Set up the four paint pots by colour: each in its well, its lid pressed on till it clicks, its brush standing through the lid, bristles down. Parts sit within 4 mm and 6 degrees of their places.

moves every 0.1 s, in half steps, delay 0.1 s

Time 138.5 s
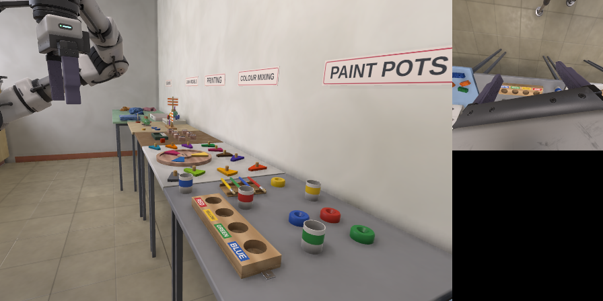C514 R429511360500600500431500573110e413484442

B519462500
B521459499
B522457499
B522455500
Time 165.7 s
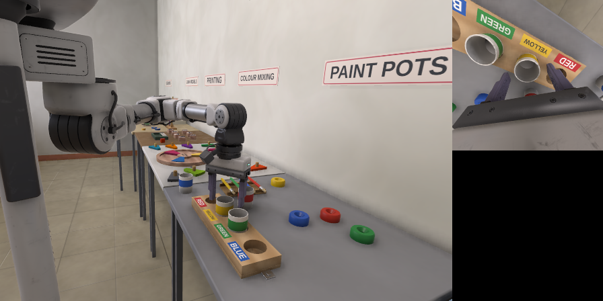C514 R503575405500600500410500544076e439520468

R551470581
R548474579
R542480568
R531494548
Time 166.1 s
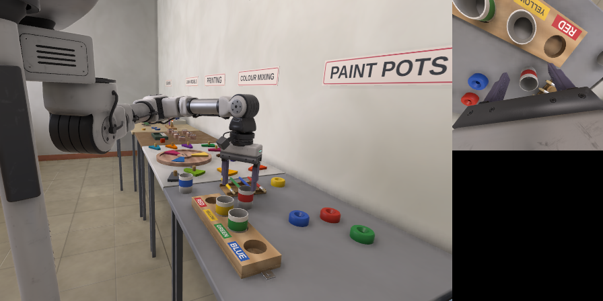C514 R512570420500600500410500544080e437519469

R519502532
R510506514
R503502505
hold
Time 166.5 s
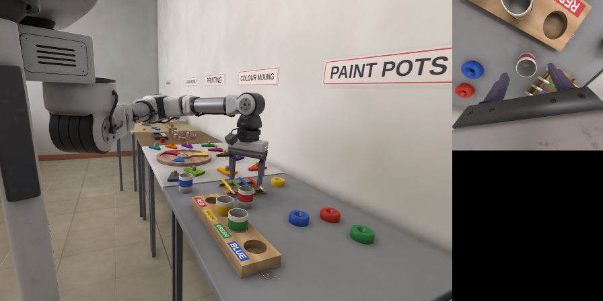C514 R516570426500600500410500544080e437519469

hold
R502512500
R504524501
R506542501
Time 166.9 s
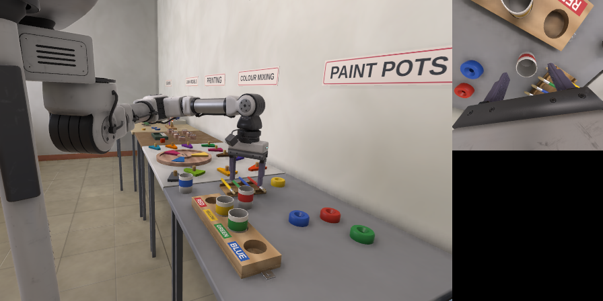C514 R516572426500600500410500544080e437520469

R504550501
R502546500
R500532500
R500516500
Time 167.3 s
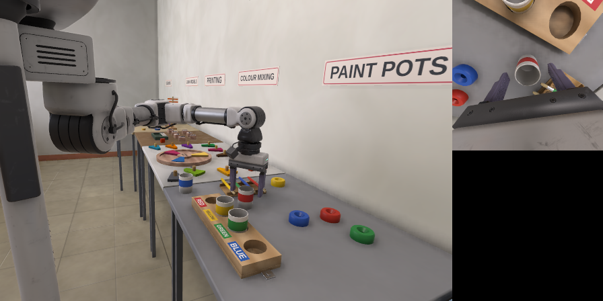C514 R517581426500600500410500544080e438524469

R500506500
hold
R500500500500500500466
hold
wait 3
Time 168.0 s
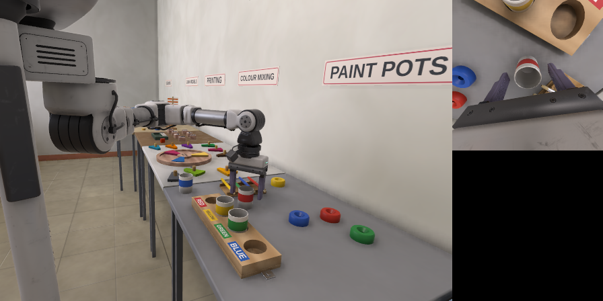C514 R517581426500600500410500544080e438525469

hold
hold
hold
hold
